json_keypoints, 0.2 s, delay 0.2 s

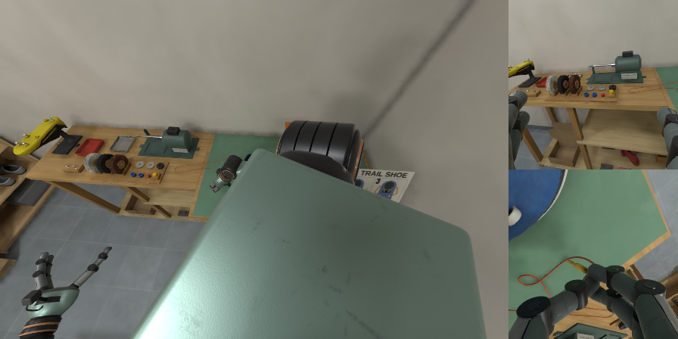R 417 -320 903, 42 10 -90, 25 94 22, 0, tips 0 -2 143, 12 3 146, -12 2 145. L 586 130 1077, 62 -76 -19, -78 -58 -21, 126, tips 0 75 145, 12 -74 147, -12 -74 147. Base. Head -62 57. Camera 80 -68 1649, 25 -48 -84, -89 -46 0
{"right": {"points": [366.0, -331.5, 1011.3, 414.4, -329.3, 901.1, 419.3, -310.4, 905.4], "thumb": [0.0, -2.4, 143.4], "index": [11.5, 2.7, 145.6], "middle": [-11.5, 1.9, 144.9]}, "left": {"points": [511.7, 221.3, 1099.9, 528.7, 87.3, 1061.4, 643.3, 172.7, 1091.8], "thumb": [0.0, 75.2, 145.4], "index": [11.5, -74.1, 146.5], "middle": [-11.5, -74.1, 146.5]}, "base": [0.0, 0.0, 0.000], "head": [-1.090, 0.998]}

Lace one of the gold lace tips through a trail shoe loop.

{"right": {"points": [367.7, -328.2, 1011.8, 415.9, -326.5, 901.4, 420.8, -307.6, 905.7], "thumb": [0.0, 13.1, 134.4], "index": [11.5, -10.4, 138.9], "middle": [-11.5, -10.5, 138.7]}, "left": {"points": [513.7, 224.7, 1098.3, 530.6, 90.5, 1060.4, 645.2, 176.0, 1090.3]}, "base": [48.9, 61.5, -0.137], "head": [-1.087, 0.999]}
